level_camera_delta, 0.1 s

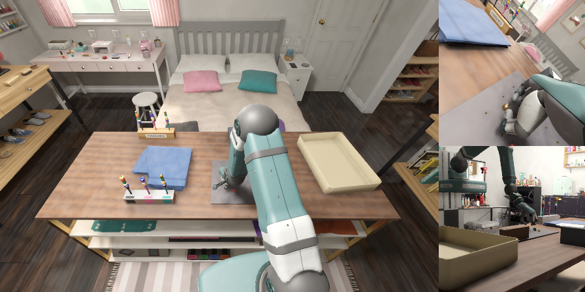R 21 836 556, 0 100 0, -23 0 97, 13, tips 17 28 106, 17 67 108, 6 44 74. Base. Head -8 47. Camera 1680, 0 71 70, 100 0 0

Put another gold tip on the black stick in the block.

R498514500500499500501t500499500i500501500m500500499 B500500500
